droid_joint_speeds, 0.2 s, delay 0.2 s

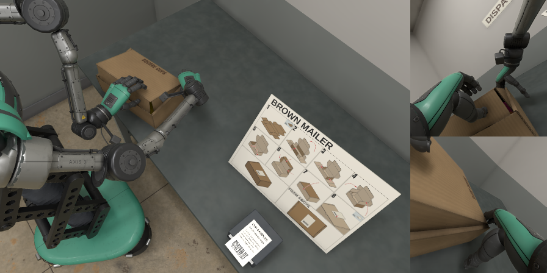R joints 46 19 -47 54 86 -51 -62, 579 -58 877, 8 20 -98, 40 89 21, 96, tips 15 -13 123, 21 106 124, 4 106 125, -13 107 121, -28 105 102. L joints 92 -23 -144 97 34 -115 154, 413 -39 971, 76 21 -61, -60 -15 -79, 41, tips 14 -19 124, 21 -75 125, 4 -76 125, -12 -76 122, -28 -78 109. Torso joints 376. Base. Camera 198 -655 1794, 31 38 -87, 79 -61 2

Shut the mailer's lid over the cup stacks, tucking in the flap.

[0.00, 0.00, 0.00, 0.00, 0.00, 0.00, 0.00, 0.00, 0.000, 0.000, 0.000, 0.000, -0.006, 0.000, 0.000, 0.000, 0.000, 0.000, 0.000, 0.000, 0.000, 0.000, 0.000, 0.00, 0.00, 0.00, -0.01, 0.00, 0.00, 0.00, 0.56, 0.001, 0.007, -0.001, 0.000, 0.000, 0.000, 0.000, 0.000, 0.000, 0.000, 0.000, 0.000, 0.000, 0.000, 0.000, 0.000, 0.000, 0.000, 0.00]
